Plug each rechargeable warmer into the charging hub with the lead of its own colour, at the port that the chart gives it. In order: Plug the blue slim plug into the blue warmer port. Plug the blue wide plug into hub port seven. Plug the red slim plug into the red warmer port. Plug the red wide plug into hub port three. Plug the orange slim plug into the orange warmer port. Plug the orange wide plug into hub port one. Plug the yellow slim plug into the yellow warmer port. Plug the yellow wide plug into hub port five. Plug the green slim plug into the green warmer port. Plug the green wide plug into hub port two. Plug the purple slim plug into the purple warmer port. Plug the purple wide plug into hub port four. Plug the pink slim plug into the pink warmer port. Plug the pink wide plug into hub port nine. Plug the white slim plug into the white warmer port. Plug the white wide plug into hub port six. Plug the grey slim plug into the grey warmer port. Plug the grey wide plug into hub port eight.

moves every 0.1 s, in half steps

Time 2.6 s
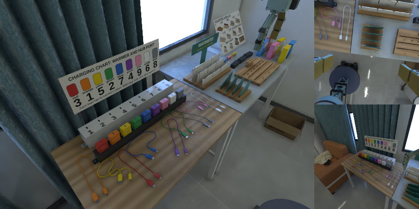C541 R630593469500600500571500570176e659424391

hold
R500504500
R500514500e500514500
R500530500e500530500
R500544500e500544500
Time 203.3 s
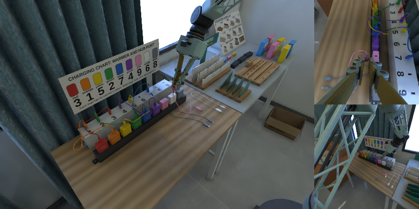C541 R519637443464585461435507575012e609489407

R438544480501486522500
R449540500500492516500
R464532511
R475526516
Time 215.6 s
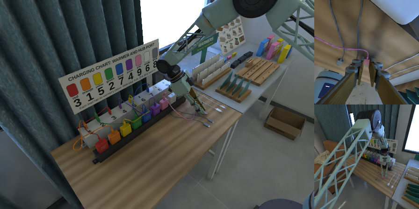C541 R558676441559579481531500595016e573525405

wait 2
R500504498502502501500
R500492498505504503500
R495472497511510503500
R486450495516514506500
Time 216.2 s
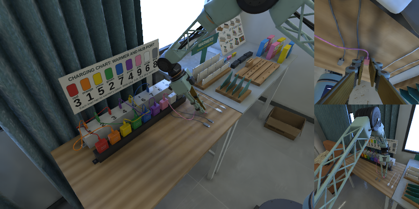C541 R558674440557580482534497594016e574522404

R471436492522518507500
R460428489524522507500
R452426487527526508500
R447428486529526508500
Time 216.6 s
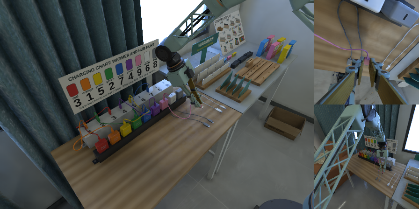C541 R551660438550586489548483586016e578508396

R445428485529526508500
R443430485529526508500
R443430485529526508500
R442432483529524508500
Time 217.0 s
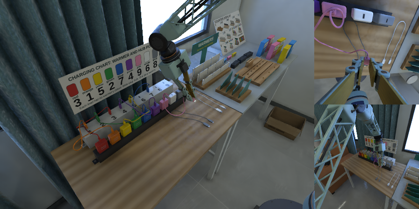C541 R538643435543590499566468568016e580498385

R442430483529524508500
R442432483529526508500
R443434487529526508500
R444440489529526508500
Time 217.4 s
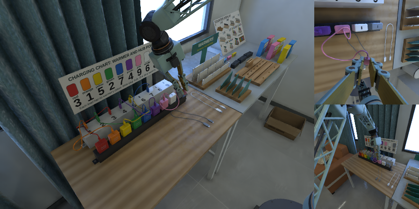C541 R526629432539591510579461547016e581491375

R444448491529524508500
R444458497531524509500
R443468503531524507500
R444476507531526507500
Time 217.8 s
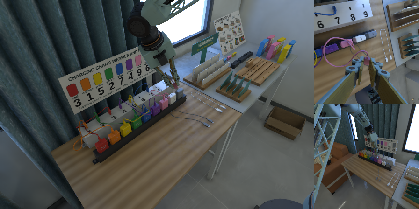C541 R514621431537590522588458523016e578489368

R445480509531526507500
R445482509531524509500
R445480509531524509500
R445480509533524509500
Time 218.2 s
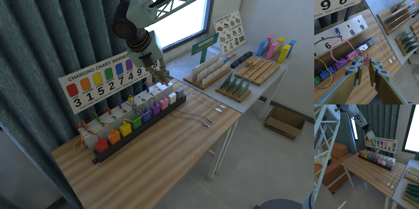C541 R504617433537587532592461501016e572494364

R445482509532524507500
R445484511532524507500
R457492525532524507500
R471502540532524507500
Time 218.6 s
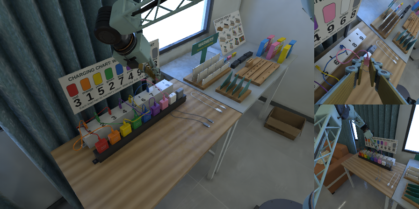C541 R494613435539581543592468475016e564503361

R490514560533524509500
R502524578533524509500
R514534591531522507500
R519538596531522507500
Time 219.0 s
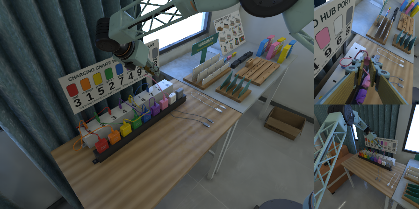C541 R493618452545573552586482451016e558513366

R524540599532524507500
R523544597531522507500
R523554593528518506500
R525564587524514505500
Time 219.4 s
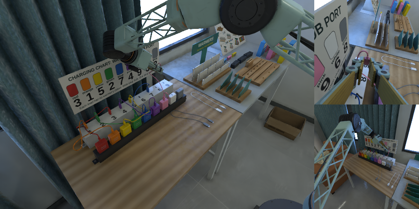C541 R498627471550565557576497436016e555526376

R524576572519510502500
R520580559513506503500
R514580542509502502500
R510570526
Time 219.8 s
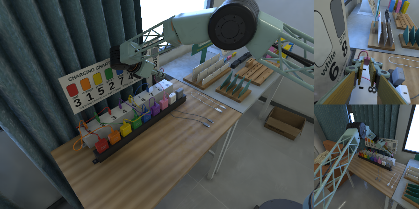C541 R501643482553561559573503431016e552539384

R505554513
R501538506
R500522500
R500510500
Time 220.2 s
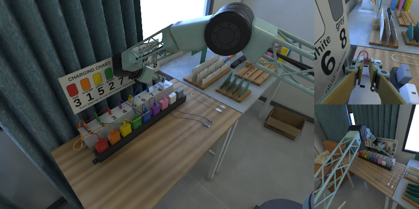C541 R501650483552561560573504432016e550544385

hold
R500500500
hold
hold
R500504502
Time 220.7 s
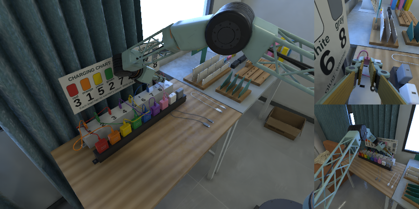C541 R501650483552561560574504432016e551544385

R500510502
R500514502
R500516500
R500514500
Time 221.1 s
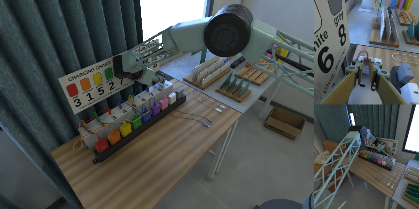C541 R501652483552561560573504432016e550545385

R500516500
hold
R502516500499500502500
hold
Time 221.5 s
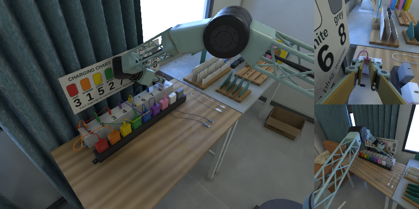C541 R501652483552560561573505432016e550546385

hold
R500514502
R500518502
R502522501
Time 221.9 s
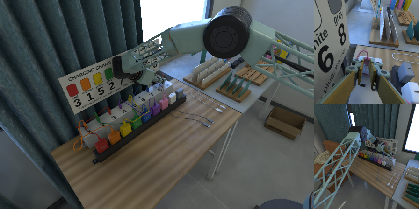C541 R501652483553560560573504432016e550547385

R502526501
R502532501
R500534502
R502532501
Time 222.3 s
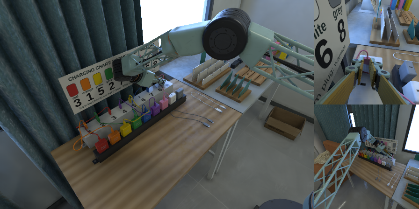C541 R501654483553559561573505432016e549548385

hold
hold
R502516500
R502512500
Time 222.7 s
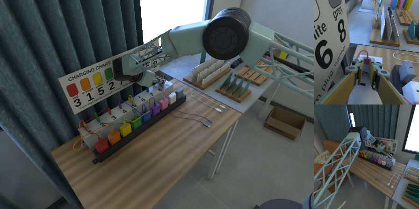C541 R501654483552560561574505432016e549547385

R502508500
R502504500497500503513
hold
R502502500
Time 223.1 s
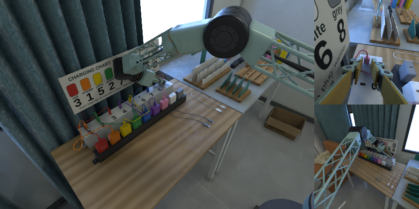C541 R501654483552561560574504432029e550546385

hold
R500500500
R495496495
R488488486
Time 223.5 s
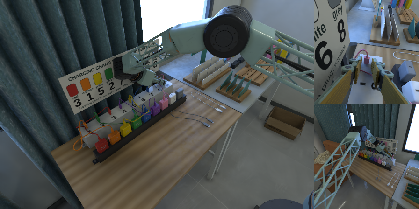C541 R501654483552561560573504432029e550546385

R475472473
R466460463
R466462463
R476472471
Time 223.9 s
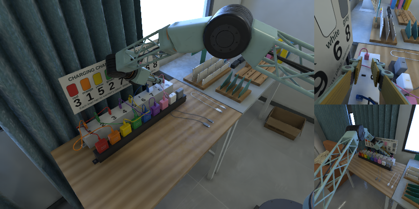C541 R494647476551562560574505432029e548544380

R488486486
hold
hold
hold
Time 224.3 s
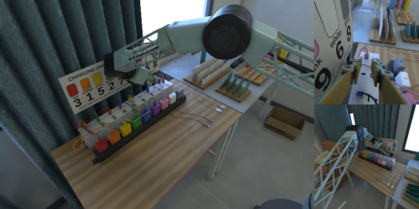C541 R494646475552561560573504432029e548544379

R502488493498500499500
R504476485496498499500
R512452472492494500500
R522440462485492499500
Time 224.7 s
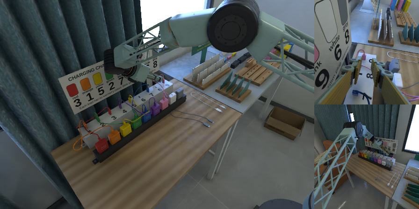C541 R495639471550563559576501434029e549538378

R533432459480488501500
R543440463471486501500
R555452472467484500500
R559466482463482501500
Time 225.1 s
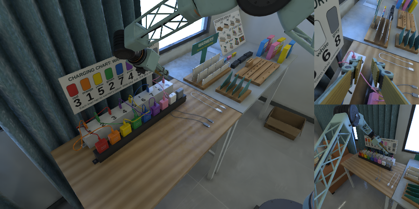C541 R505628464544573553583490445029e561515374

R563474487461482499500
R565474488459482500500
R563474489459480500500
R566474490459480500500
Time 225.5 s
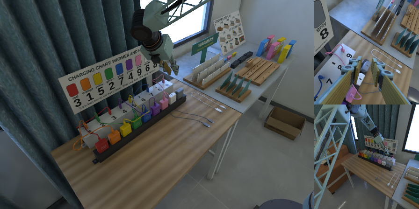C541 R518623461537584540590478463029e575498377

R564480491461480499500
R564486493461482499500
R565498495461482499500
R564508501461480499517
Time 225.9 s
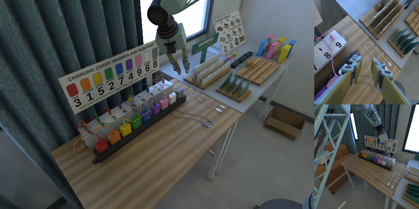C541 R531621460533592523594470484029e588488381

R563520505461480499500
R565526507461480499500
R566532509461480499500
R564532509461480499500
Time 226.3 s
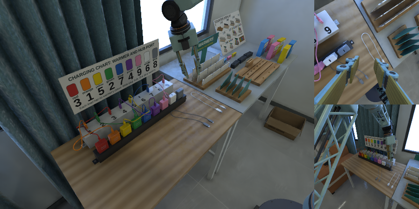C541 R544626461532595503595468507046e595487391

R563532507463480499500
R563532507463480499500
R563534507463480499500
R564534509463478499500
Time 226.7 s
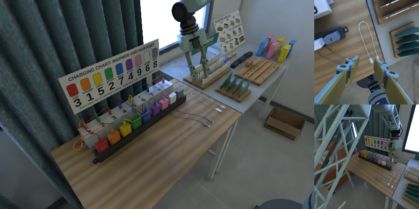C541 R557633463533593484592472529046e600492402

R563532507463478499500
R563534505465478498500
R559542506465480498500
R555554505464480496500
